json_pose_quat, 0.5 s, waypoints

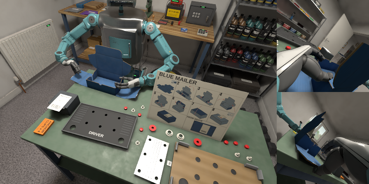R 545 -187 860, 37 67 -65, 31 57 76, 62, tips 15 8 124, 21 85 125, 4 86 125. L 568 138 894, -7 -99 -12, -99 8 -9, 55, tips 19 -13 125, 21 -81 125, 8 -84 125. Base. Camera 1263 419 1540, -70 -14 -70, -26 96 6
{"right": {"position": [0.545, -0.187, 0.860], "rotation": [0.105, 0.224, 0.880, 0.407], "gripper": 0.062, "thumb": [0.015, 0.008, 0.124], "index": [0.021, 0.085, 0.125], "middle": [0.004, 0.086, 0.125]}, "left": {"position": [0.568, 0.138, 0.894], "rotation": [0.466, 0.483, -0.570, 0.474], "gripper": 0.055, "thumb": [0.019, -0.013, 0.125], "index": [0.021, -0.081, 0.125], "middle": [0.008, -0.084, 0.125]}, "base": [0.000, 0.000, 0.000]}

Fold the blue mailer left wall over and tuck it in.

{"right": {"position": [0.553, -0.143, 0.940], "rotation": [0.067, 0.161, 0.915, 0.363], "gripper": 0.039, "thumb": [0.015, 0.012, 0.124], "index": [0.021, 0.081, 0.125], "middle": [0.004, 0.082, 0.125]}, "left": {"position": [0.568, 0.138, 0.885], "rotation": [0.471, 0.489, -0.566, 0.468], "thumb": [0.015, -0.013, 0.124], "index": [0.021, -0.082, 0.125], "middle": [0.005, -0.082, 0.125]}}
